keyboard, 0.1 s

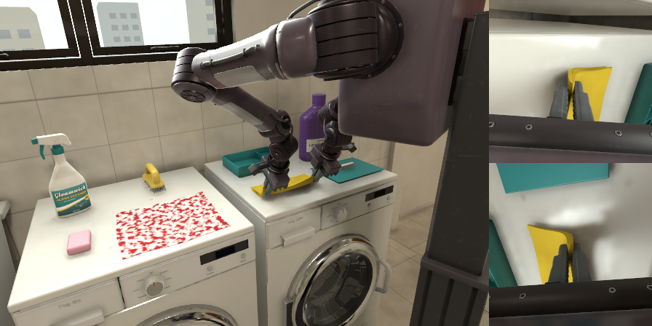R 235 451 1006, -21 87 45, 37 50 -78, 5. L 55 451 919, -21 87 45, -37 -50 78, 6. Base. Camera 1335, -2 35 93, 100 5 0

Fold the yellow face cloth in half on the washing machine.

R> d2 f3 s2 z17 L> d2 f2 s2 z16
